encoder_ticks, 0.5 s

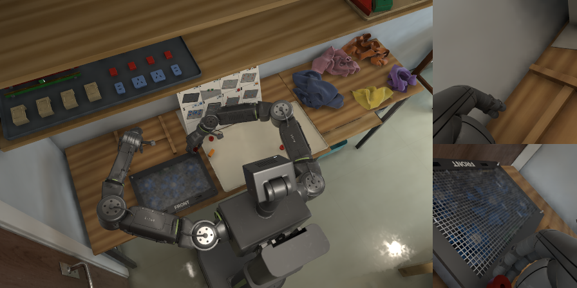R joints 95 17 -108 84 125 -46 -50, 490 66 66, 0 0 -100, -17 99 0, 18, tips 12 24 104, 20 53 105, 5 55 105, -8 35 47, -18 35 42. L joints 107 58 -113 94 83 -46 27, 599 285 124, 0 0 -100, -97 25 0, 81, tips 13 11 103, 20 -89 104, 5 -90 105, -9 -33 55, -18 -33 50. Torso joints 602. Base. Camera -126 304 1362, 41 -23 -88, -42 -90 4
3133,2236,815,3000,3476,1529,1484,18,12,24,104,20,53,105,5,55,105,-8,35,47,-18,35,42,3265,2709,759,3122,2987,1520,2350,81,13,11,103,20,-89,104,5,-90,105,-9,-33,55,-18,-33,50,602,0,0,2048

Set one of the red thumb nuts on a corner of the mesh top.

3123,2239,814,3005,3472,1536,1484,3,14,34,101,19,48,104,5,50,103,-8,35,48,-18,35,43,3265,2709,759,3122,2987,1520,2350,80,14,11,103,20,-89,105,5,-90,105,-9,-33,55,-18,-33,51,602,0,0,2048
